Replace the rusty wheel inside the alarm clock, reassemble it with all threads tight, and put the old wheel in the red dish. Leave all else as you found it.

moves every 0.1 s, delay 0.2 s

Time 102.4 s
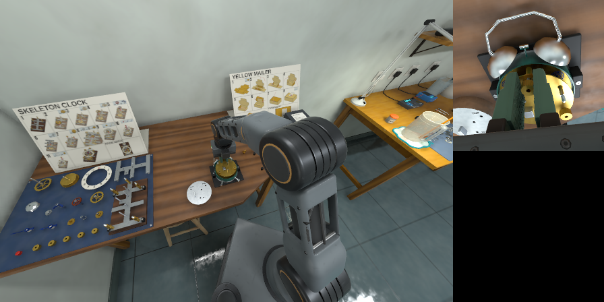C552 R502650351500600500597500524014e533553287 E517552

R503478500500510500500
R511473503500528500500
R520478506500546500500
R527484509499556500500
R531490509499558500500
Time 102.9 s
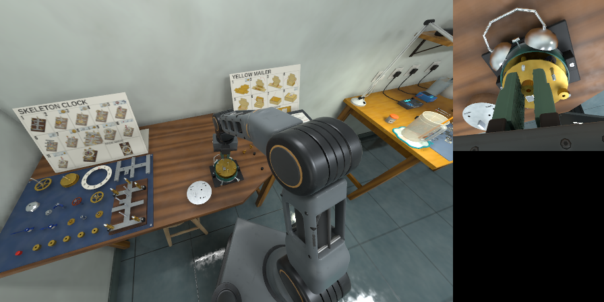C552 R505641352500600500600500496014e535551284 E517552

R533497510500558500500
R533504509500558500500
R530511509500559500500
R527517508499559500500
R523524507499558500500
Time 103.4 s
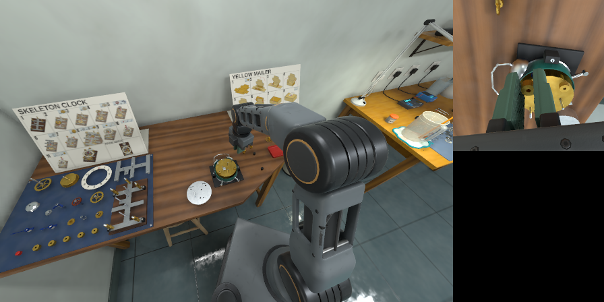C552 R521639356499600500547500412014e541549284 E517552

R518528506500558500500
R513531504500558499500
R509532503500558500500
R505531502500554500500
R502528501500547500500
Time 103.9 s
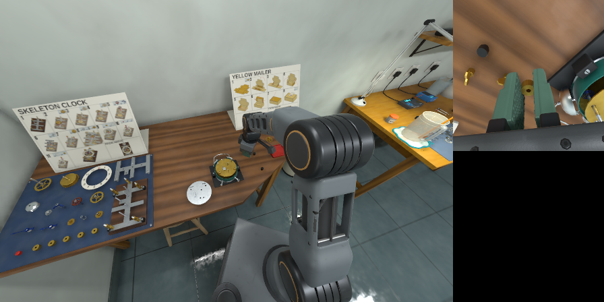C552 R530651359500600500456500410014e544553290 E517552

R501523500500531500500
R500517500500515500500
R500509500500505500500
hold
hold
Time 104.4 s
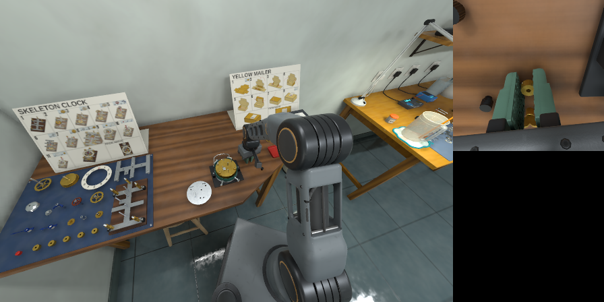C552 R532665360500600500409500458014e543558297 E517552

R500501500500500500510
R500501500500500500506
hold
hold
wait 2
R500498500500501501500
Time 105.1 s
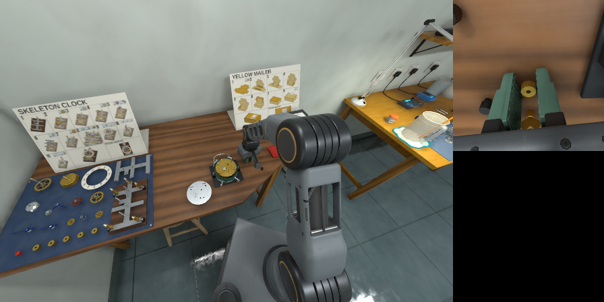C552 R532665360500600500409500460020e543558298 E517552

R500488500500508501500
R500477499500518500500
R499471498500536500500
R498470497500551500500
R496471494499559500500
R493472491499561500500
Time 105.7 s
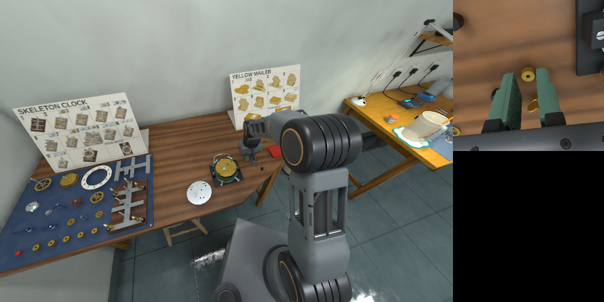C552 R531658359500600500401500486020e544555294 E517552

R490475488500562501500
R488477485500562501500
R485482481499561500500
R483487479499561500500
R481494478499561500500
